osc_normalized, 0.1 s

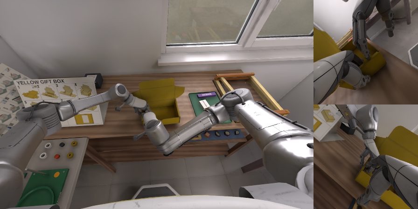R 487 22 69, 16 5 -98, 97 15 17, 93, tips 10 -1 134, 28 114 133, 7 102 136, -11 103 131. L 593 49 23, 1 -6 -100, 11 99 -6, 4, tips 18 -44 132, 25 -65 135, 7 -63 134, -11 -62 130. Base. Camera 125 -6 703, 63 -5 -78, -8 -100 0

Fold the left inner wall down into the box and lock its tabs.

[0.001, 0.001, 0.019, 0.000, 0.000, 0.000, -0.55, 0.000, 0.000, 0.000, -0.005, -0.010, 0.004, 0.000, 0.000, 0.000, 0.000, 0.000, 0.000, 0.000, 0.000, 0.000, 0.000, 0.000, 0.000, 1.00, 0.000, 0.000, 0.000, 0.000, 0.000, 0.000, 0.000, 0.000, 0.000, 0.000, 0.000, 0.000, 0.000, 0.000, 0.000]
